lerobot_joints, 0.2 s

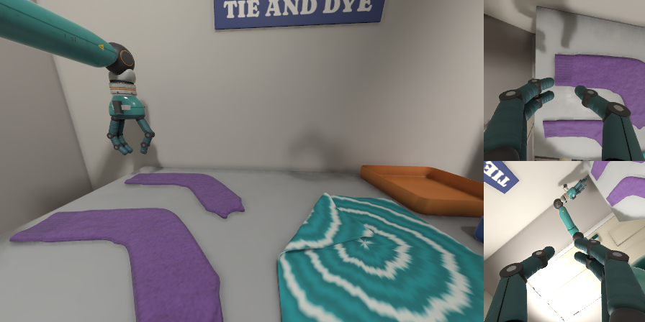R joints 83 98 -40 113 -10 45 -26, 447 -138 440, 17 97 -16, -57 -4 -82, 29, tips 0 -24 146, 12 23 147, -12 23 147. L joints 104 62 -86 54 -78 84 -70, 631 375 100, -1 0 -100, 12 -99 0, 31, tips 0 25 145, 12 -23 146, -12 -23 146. Torso joints 427. Base. Head 6 17. Camera 195 9 206, 95 10 -29, 10 -99 0
{"right_j1.pos": 83.0, "right_j2.pos": 97.8, "right_j3.pos": -39.7, "right_j4.pos": 112.6, "right_j5.pos": -9.8, "right_j6.pos": 44.8, "right_j7.pos": -26.0, "right_grip.pos": 23, "right_thumb_x.pos": 0.0, "right_thumb_y.pos": -23.6, "right_thumb_z.pos": 145.7, "right_index_x.pos": 11.5, "right_index_y.pos": 23.0, "right_index_z.pos": 146.6, "right_middle_x.pos": -11.5, "right_middle_y.pos": 22.8, "right_middle_z.pos": 146.6, "left_j1.pos": 103.7, "left_j2.pos": 62.2, "left_j3.pos": -85.7, "left_j4.pos": 53.8, "left_j5.pos": -77.7, "left_j6.pos": 84.2, "left_j7.pos": -70.0, "left_grip.pos": 25, "left_thumb_x.pos": 0.0, "left_thumb_y.pos": 24.9, "left_thumb_z.pos": 145.4, "left_index_x.pos": 11.5, "left_index_y.pos": -23.4, "left_index_z.pos": 146.3, "left_middle_x.pos": -11.5, "left_middle_y.pos": -23.4, "left_middle_z.pos": 146.3, "t1.pos": 426.8, "forward.pos": 0.0, "left.pos": 0.0, "turn_left.pos": 0.0, "pan.pos": 5.8, "tilt.pos": 17.1}

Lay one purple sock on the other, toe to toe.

{"right_j1.pos": 89.1, "right_j2.pos": 91.4, "right_j3.pos": -39.4, "right_j4.pos": 107.0, "right_j5.pos": -24.4, "right_j6.pos": 55.7, "right_j7.pos": -34.3, "right_grip.pos": 24, "right_thumb_x.pos": 0.0, "right_thumb_y.pos": -23.8, "right_thumb_z.pos": 145.7, "right_index_x.pos": 11.5, "right_index_y.pos": 23.1, "right_index_z.pos": 147.1, "right_middle_x.pos": -11.5, "right_middle_y.pos": 23.0, "right_middle_z.pos": 147.1, "left_j1.pos": 103.7, "left_j2.pos": 62.2, "left_j3.pos": -85.7, "left_j4.pos": 53.7, "left_j5.pos": -77.7, "left_j6.pos": 84.2, "left_j7.pos": -70.0, "left_grip.pos": 25, "left_thumb_x.pos": 0.0, "left_thumb_y.pos": 25.5, "left_thumb_z.pos": 145.0, "left_index_x.pos": 11.5, "left_index_y.pos": -23.7, "left_index_z.pos": 146.4, "left_middle_x.pos": -11.5, "left_middle_y.pos": -23.7, "left_middle_z.pos": 146.4, "t1.pos": 426.7, "forward.pos": -0.1, "left.pos": 0.1, "turn_left.pos": 0.0, "pan.pos": 5.8, "tilt.pos": 17.1}
